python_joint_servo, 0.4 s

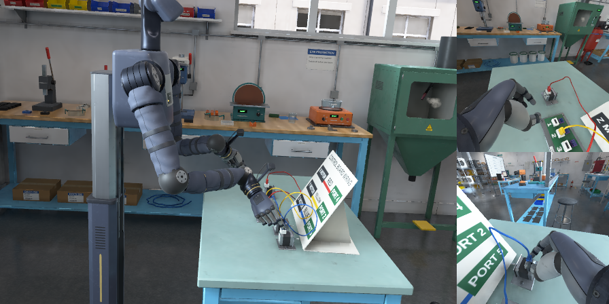R joints 22 17 -52 85 -28 -91 145, 562 -193 75, 64 -1 -77, 8 -99 8, 2, tips 16 36 123, 16 60 126, 7 45 63, -10 43 56, -22 42 51. L joints 3 13 -45 115 -46 -112 136, 427 185 152, 63 10 -77, 10 -99 -4, 9, tips 15 -30 124, 15 -64 125, 6 -44 74, -10 -40 66, -21 -40 59. Torso joints 888. Base. Camera 416 -1629 679, -4 97 -24, 100 5 6
right.servo_j([0.377, 0.294, -0.905, 1.478, -0.488, -1.591, 2.537])
right.gripper.move(0.002)
right.move_thumb(0.016, 0.036, 0.123)
right.move_index(0.016, 0.060, 0.126)
right.move_middle(0.007, 0.045, 0.063)
right.move_ring(-0.010, 0.043, 0.056)
right.move_little(-0.022, 0.042, 0.051)
left.servo_j([0.046, 0.224, -0.777, 2.003, -0.800, -1.954, 2.381])
left.gripper.move(0.009)
left.move_thumb(0.015, -0.030, 0.124)
left.move_index(0.015, -0.064, 0.125)
left.move_middle(0.006, -0.044, 0.074)
left.move_ring(-0.010, -0.040, 0.066)
left.move_little(-0.021, -0.040, 0.059)
torso.move(0.888)
base.move(0.000, 0.000, 0.000)

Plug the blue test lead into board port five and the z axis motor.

right.servo_j([0.377, 0.293, -0.898, 1.487, -0.486, -1.603, 2.531])
right.gripper.move(0.000)
right.move_thumb(0.015, 0.059, 0.114)
right.move_index(0.022, 0.030, 0.112)
right.move_middle(0.007, 0.045, 0.062)
right.move_ring(-0.010, 0.044, 0.055)
right.move_little(-0.022, 0.043, 0.050)
left.move_little(-0.022, -0.040, 0.059)
